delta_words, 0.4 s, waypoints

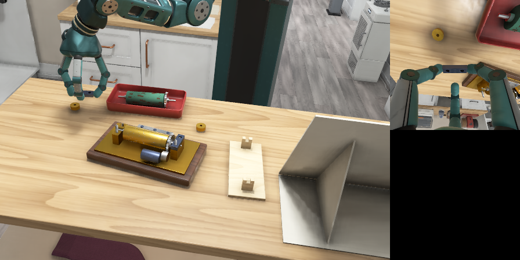R -252 488 801, -1 95 -30, 89 -13 -43, 47, tips 0 -35 152, 30 17 152, -22 13 150. Base. Camera 576, 4 59 81, 100 -6 0

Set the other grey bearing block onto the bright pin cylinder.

R right 51 up 16 near 45 tipaway 2 ccw 30 tipright 2 close 18t500510497i488493496m505498498 B500500499
